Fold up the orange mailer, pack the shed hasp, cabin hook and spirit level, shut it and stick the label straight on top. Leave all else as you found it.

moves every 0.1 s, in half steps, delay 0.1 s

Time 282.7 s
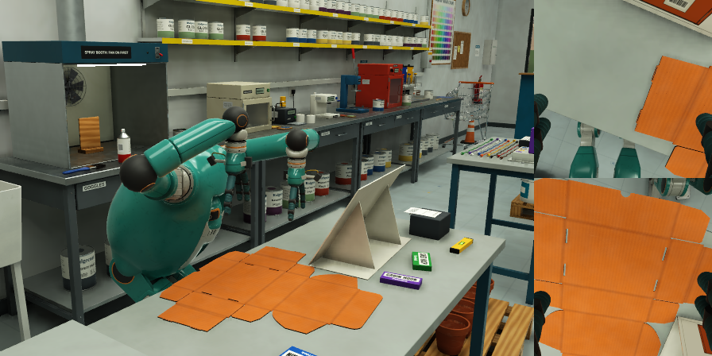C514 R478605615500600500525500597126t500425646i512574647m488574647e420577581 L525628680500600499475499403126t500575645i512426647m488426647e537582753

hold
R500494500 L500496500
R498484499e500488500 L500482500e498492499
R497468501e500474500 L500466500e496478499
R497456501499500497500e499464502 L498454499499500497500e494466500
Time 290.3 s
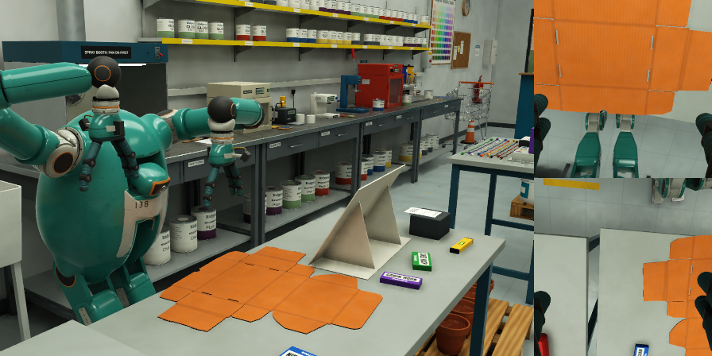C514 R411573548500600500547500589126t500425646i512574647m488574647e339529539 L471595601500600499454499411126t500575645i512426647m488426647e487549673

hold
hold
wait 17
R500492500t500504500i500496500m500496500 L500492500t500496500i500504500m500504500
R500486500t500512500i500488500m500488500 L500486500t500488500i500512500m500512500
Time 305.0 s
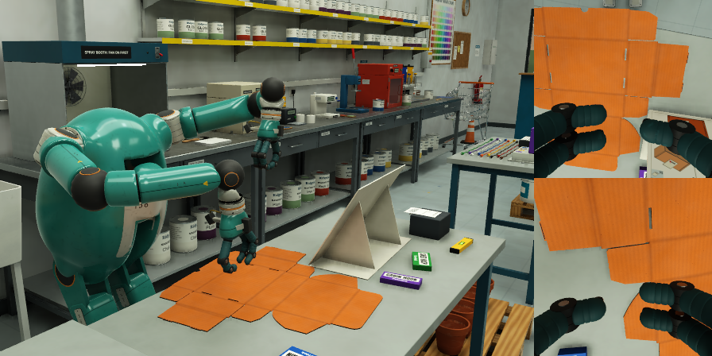C514 R484628556508599510549487586026t500478630i512521631m488521631e405576537 L501585639494599489547512587026t500522630i512479630m488479630e495546717

R499496498501498502500
hold
hold
R500540500 L521540498
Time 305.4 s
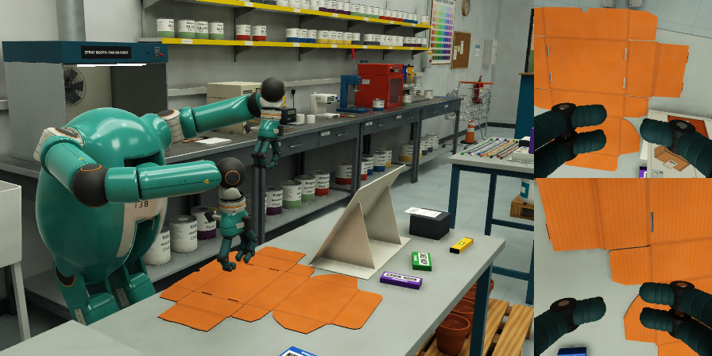C514 R484628556506599511547488587026t500478630i512521631m488521631e406574538 L501585639494599490547512587026t500522630i512479630m488479630e495546717

R500578500 L543582496
R500590500 L552600496
R502572499500500500500 L551592494
R499544498 L547592496
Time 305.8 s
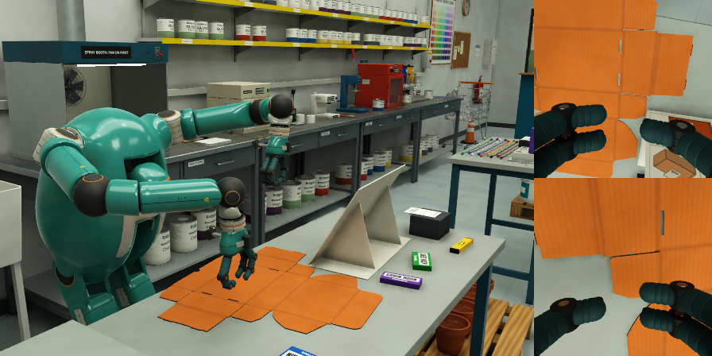C514 R484641556506599511547488587026t500478630i512521631m488521631e405581538 L508599639494599490547512587026t500522630i512479630m488479630e496553717

L548594497e505542488
L549594495e503540485
L547594496e501544481
L540592495e501546481
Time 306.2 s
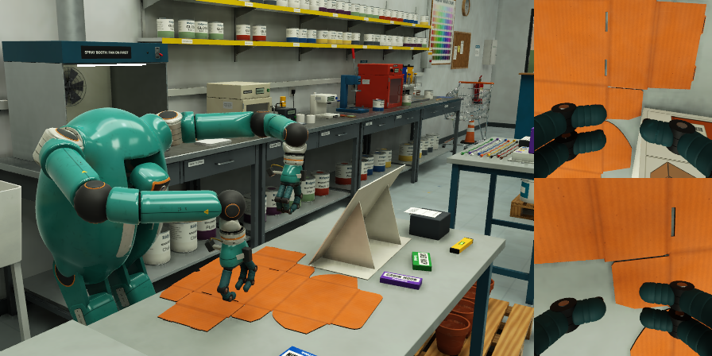C514 R483646556506599511547488587026t500478630i512521631m488521631e405584539 L519620637494599490547512587026t500522630i512479630m488479630e497563714

L532590497e500546482
L520590499e497546486
L512576498
L504548500
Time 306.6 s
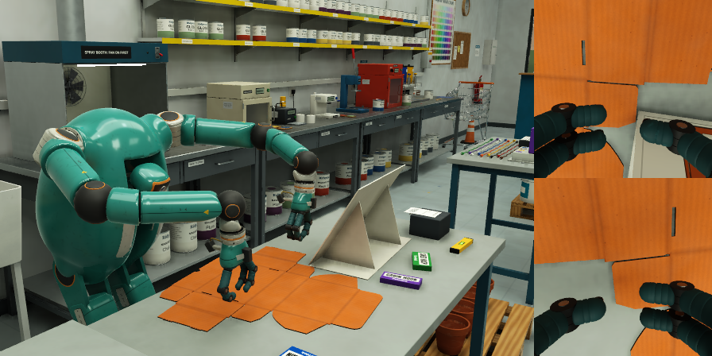C514 R483646556506599511547488587026t500478630i512521631m488521631e405584539 L527640637494599490547512588026t500522630i512479630m488479630e497573709

hold
hold
R500500500
R500506500 L500504500
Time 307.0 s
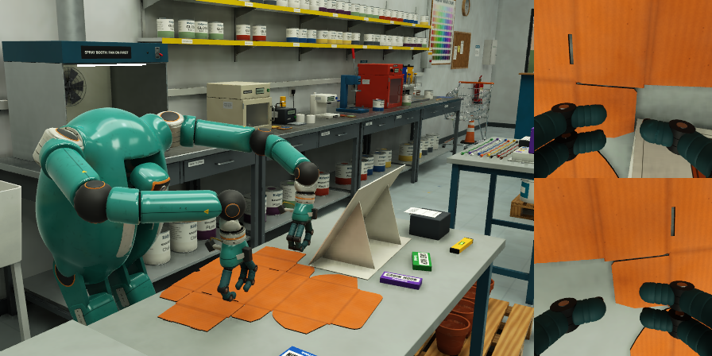C514 R483646556506599511547488587026t500478630i512521631m488521631e405584539 L527646637494599490547512588026t500522630i512479630m488479630e497577708

R499526503 L500522500
R497548506 L498542501
R495558507 L499552503
R496554505 L501550502
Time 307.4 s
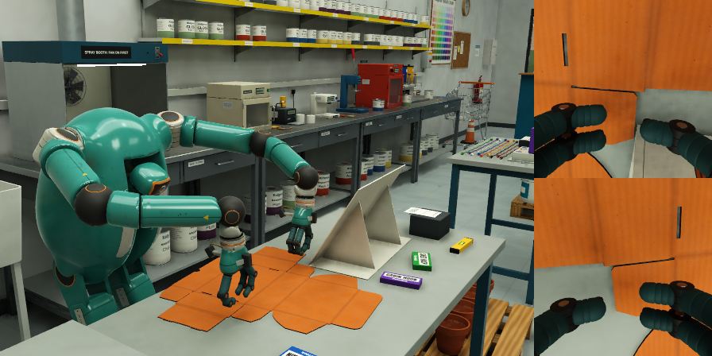C514 R483652556506599511547488587026t500478630i512521631m488521631e405587540 L527651637494599490547512588026t500522630i512479630m488479630e496579708

R496540502 L500536500
R498526501e501504502 L500522500
R500510500 L500510500
hold
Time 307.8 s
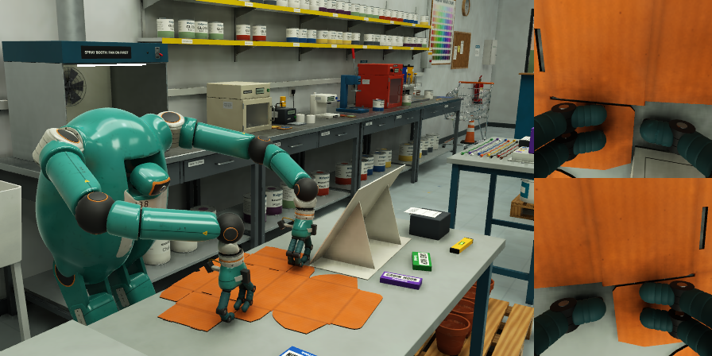C514 R482661557506599511547488587026t500478630i512521631m488521631e405590541 L527659637494599490547512588026t500522630i512479630m488479630e496584707

hold
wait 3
R500502500
Lt500501500
R500504500
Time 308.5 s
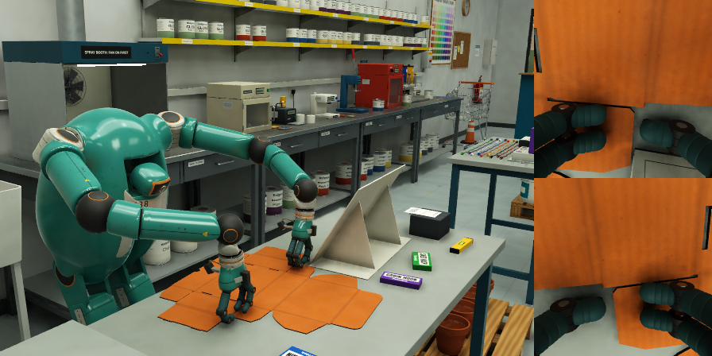C514 R482661557506599511547487587026t500478630i512521631m488521631e405590541 L527660637494599490547512588025t500522629i512479630m488479630e496584707

hold
R501504502
hold
R500504500
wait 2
R504502507 L497500495
R506502512 L494500489
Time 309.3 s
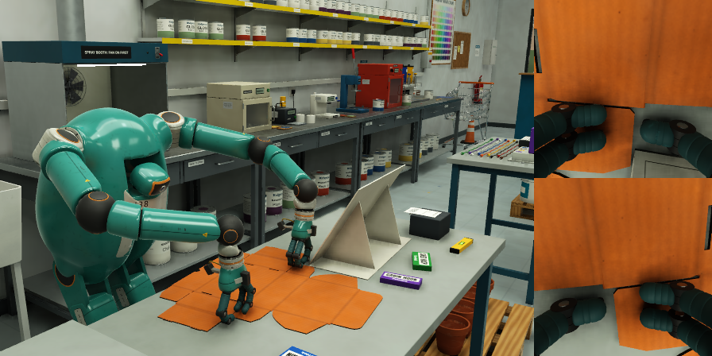C514 R482662557506599511547488587025t500478629i512521631m488521631e405591541 L527660637494599490547512588026t500522629i512479630m488479630e496584707

R508502516t500499502 L494500485t500500501
R507502514 L494500485
R506502511500498500500
L496502493t500498500
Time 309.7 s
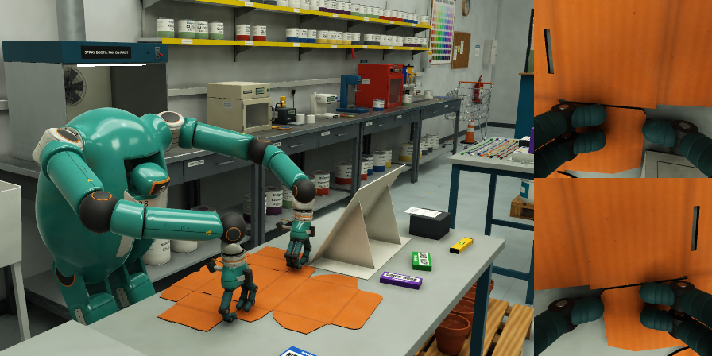C514 R484661559506599510547488587028t500476630i512521631m488521631e407591542 L526659635495599490547511588028t500525630i512479630m488479630e495584705

Rt500503500 L497504495
L497504495498502501500t500496499
Rt500504500
hold
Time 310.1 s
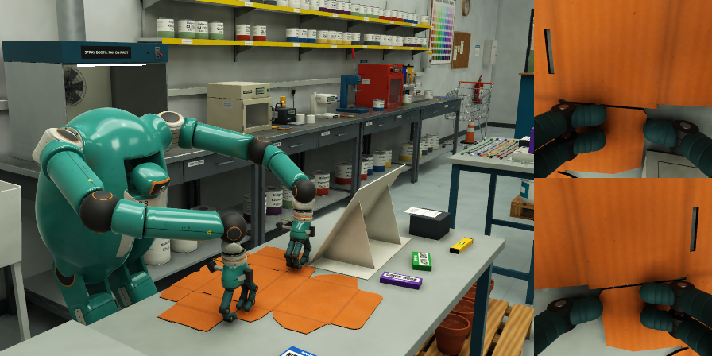C514 R484661559505599510547489588028t500476630i512521631m488521631e407591542 L526660635495599490547511588028t500524630i512479630m488479630e495584705

Rt500505500 Lt500495499
R503504505502500499500t500505499 B501497502
Rt500505499 Lt500494499 B502490506
Rt500505499 B503483510
Rt500505499 B504477513
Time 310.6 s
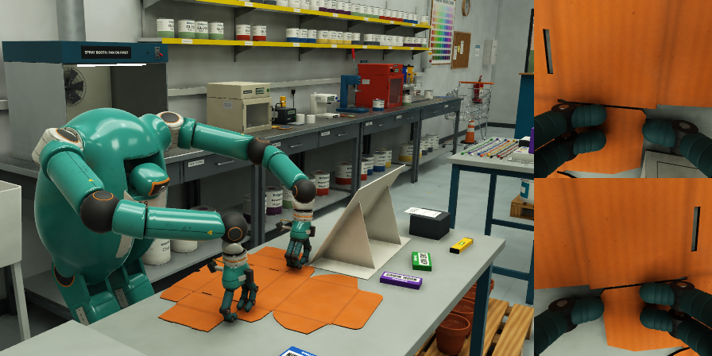C514 R484661558505599510546489588027t500477630i512521631m488521631e408591539 L526660634495599490545511588028t500524630i512479630m488479630e494584703

R502504504t500505499 Lt500494499 B506473516
Lt500493499 B507469518
Rt500505498 B507467519
B507467520
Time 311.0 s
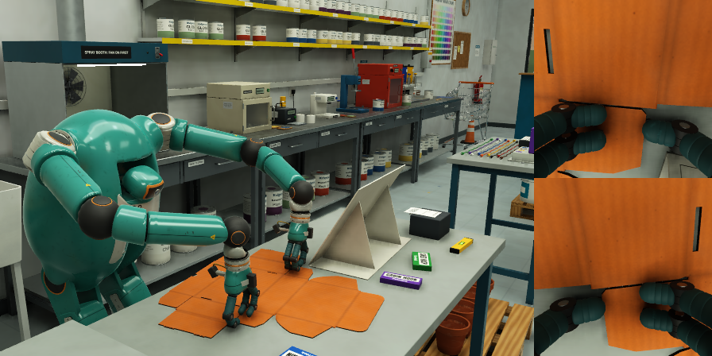C514 R486661551505599510542489590026t500477630i512521631m488521631e410591531 L524660630496599490541511590028t500524630i512479630m488479630e489584698

Lt500492498 B507468519
B506471517
B505475515
Lt500492497 B504480512
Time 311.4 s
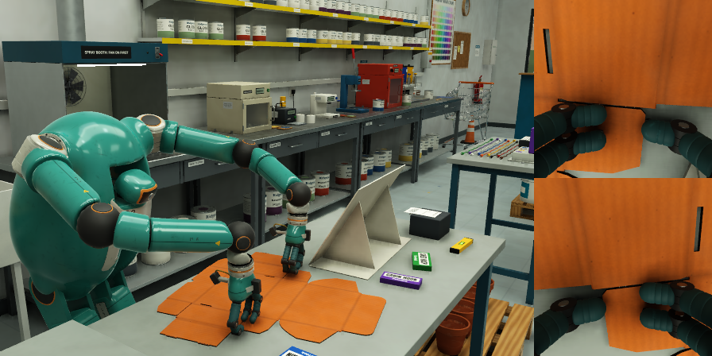C514 R488662544504599510536489592026t500478630i512521631m488521631e414591519 L522659624496599490536511593027t500523630i512479630m488479630e483584691

B503487508
Lt500491497 B501494504
hold
hold
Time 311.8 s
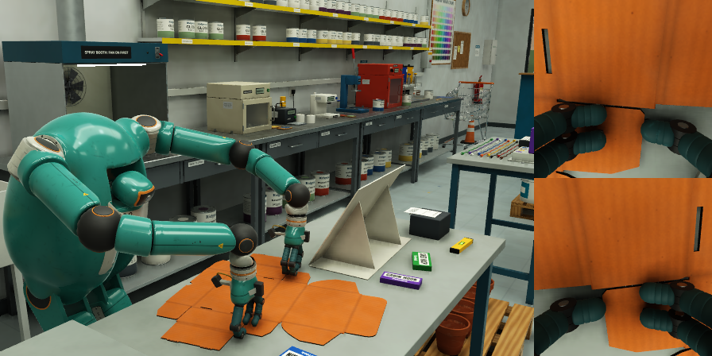C514 R489662541504599511534489593026t500477630i512521631m488521631e416591513 L521660622496599490534511593026t500522630i512479630m488479630e481584687

hold
Rt500506498 L494502489t500493497
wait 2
R505504513t500507498 L493502486
R505502515504500499500 L491502480496502501500t500494497
hold
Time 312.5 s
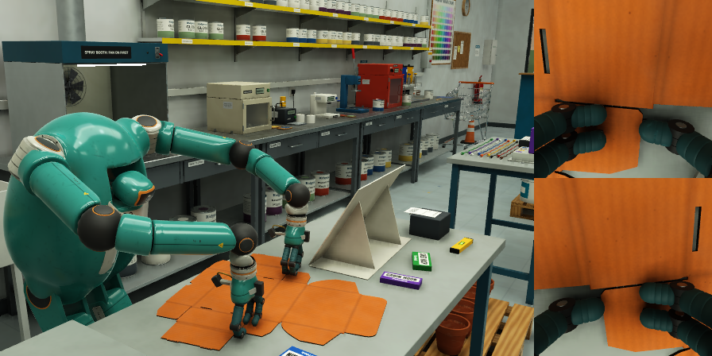C514 R489662541504599510535489593027t500477630i512521631m488521631e416591514 L521660622496599490534511593025t500522630i512479630m488479630e481584687

Rt500508497
R505504513 L492504484497500503500t500491496
Rt500509497
hold
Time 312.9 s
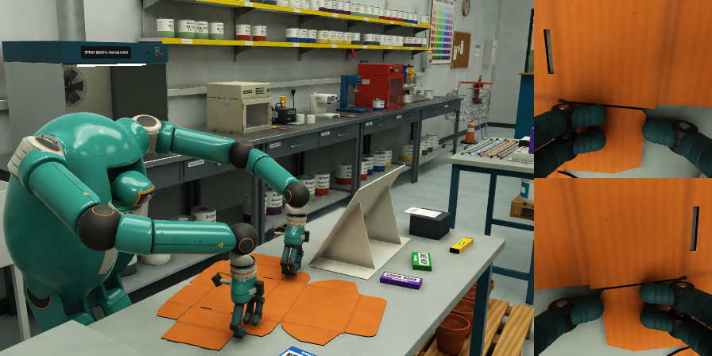C514 R489661541504599511535489593027t500476630i512521631m488521631e416591514 L521660622496599489534512593028t500524630i512479630m488479630e481584687

L493502486496502501500t500490496
R505500513506498498500t500510496 L493500487494502502500
R504498511508498497500 L494496489492502503500
R504494511509500497500 L494494489492502503500t500489496
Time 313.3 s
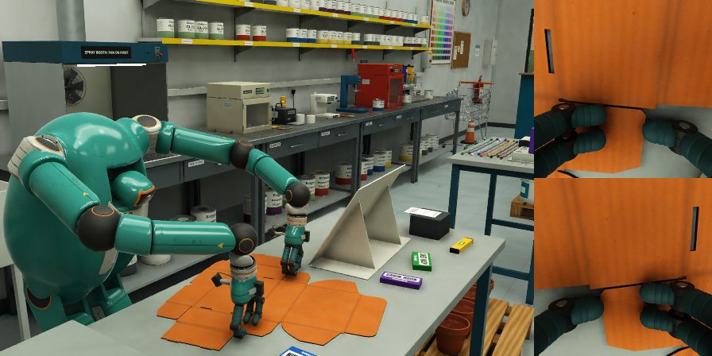C514 R489661541504599512534487593027t500476630i512521631m488521631e416591513 L521659622495599488534513593027t500524630i512479630m488479630e481585687

R504490511509500497500 L496490489491500503500
R504488511511498496500t500510495 L495488487489500504500t500489495
R505486513511498494500 L493486487489502504500
R505484513513500493500t500511495 L493484487487502505500
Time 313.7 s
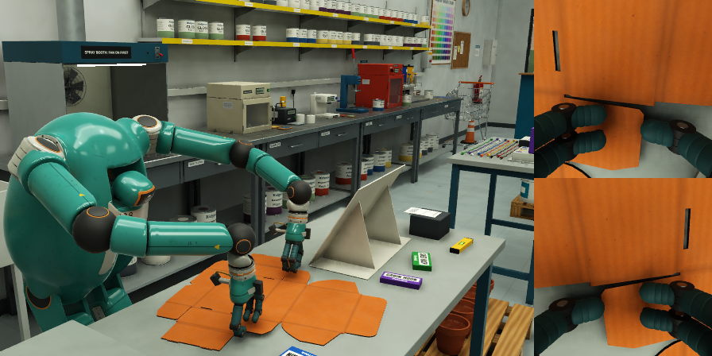C514 R489659541506598518534481592027t500477630i512521631m488521631e414591512 L521657622493598482534519592026t500522630i512479630m488479630e480585690

R505482513515500495500t500511495 L495482485485502505500
R506474517519500493500 L494476483481502507500
R508468523523498492500 L490468478478500510500
R512460534521498493500 L487460469480500509500
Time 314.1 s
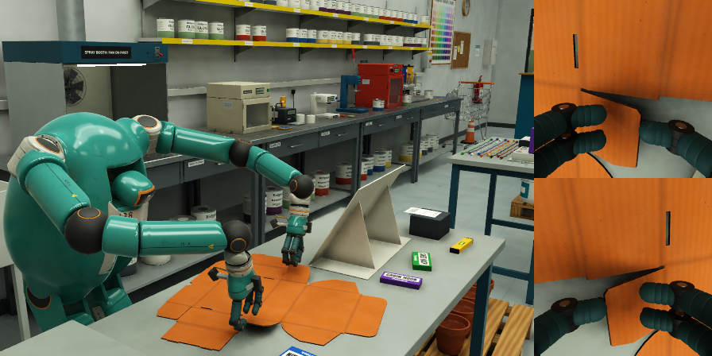C514 R490654541510595528534470589024t500479628i512521631m488521631e411591509 L521652621490595472533530589024t500520628i512479630m488479630e480584694

R515458543517500494500t500507498 L483458457483502506500
R519464553515500495500t500503501 L479464448485502505500t500498501
R521470558515500495500t500499503 L478470444487500507500t500502503
R524478562513500493500t500496504 L477480440489500506500t500504505
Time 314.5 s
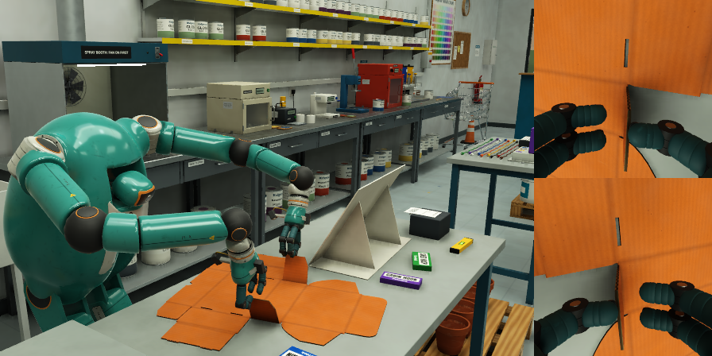C514 R493645551514591540532458585016t500487624i512521631m488521631e411590509 L518643612485591460531542585016t500513624i512479630m488479630e480584694

R523490558509500495500t500494504 L477490442491500503500t500506505e503502473
R519506546t500493504 L481508454t500506504e502504476
R515520535502500499500t500494503 L485522465t500507503
R510532528t500494503 L490530472498500501500t500506502
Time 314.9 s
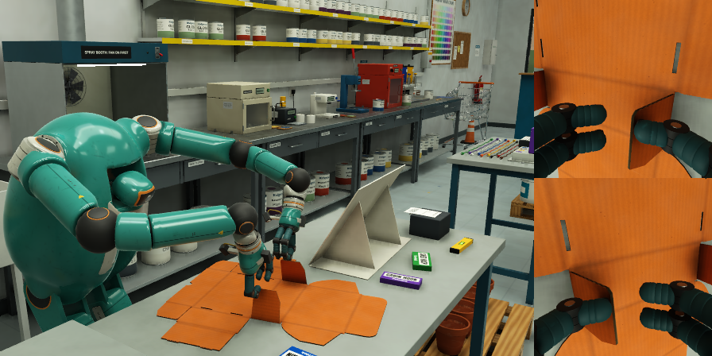C514 R497645563517588544531453583023t500480629i512521631m488521631e416592514 L513643600483588456530547583023t500520629i512479630m488479630e481585687

R510534528 L491530474
R509536525498500501500t500497501 L489534476502500499500t500503501
R507536521496500501500 L493536479504500499500
R507534514496500501500e512504517 L494534483504500499500
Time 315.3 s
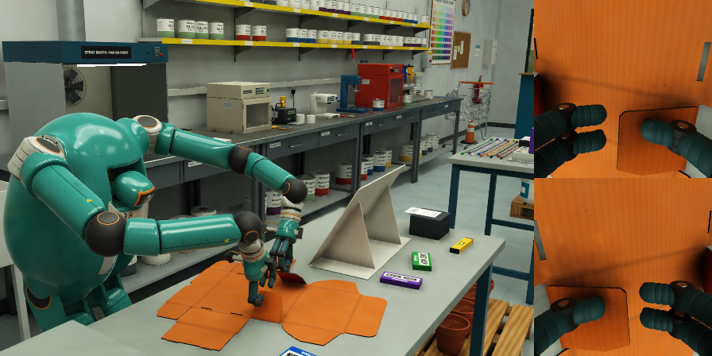C514 R499651568516588544531453583027t500477630i512521631m488521631e418595518 L511649595483588456531547583027t500523630i512479630m488479630e480588684

R505530509496500501500t500499500 L496530489504500499500
R503522508496500501500 L497524492503500497500t500500501
R503518508496500501500 L498520494504500499500t500499500
R501510504 L499510496
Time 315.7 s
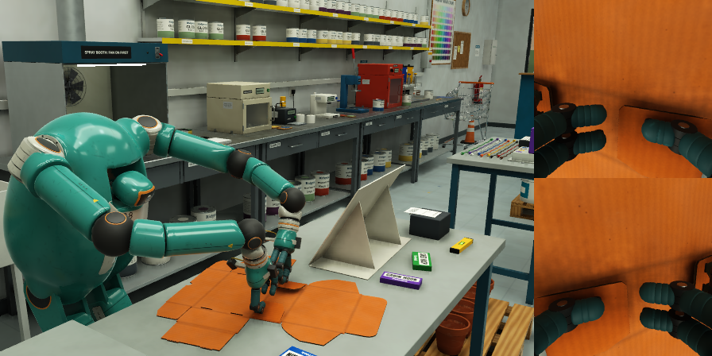C514 R500657570515590541531456584027t500476630i512521631m488521631e420596521 L510655593485590459531544584027t500524631i512479630m488479630e479590679

Rt500501500
R501508502
Rt500502500
R501504502 L499502498
R501480496501500502500 L503480503500500500500t500499499
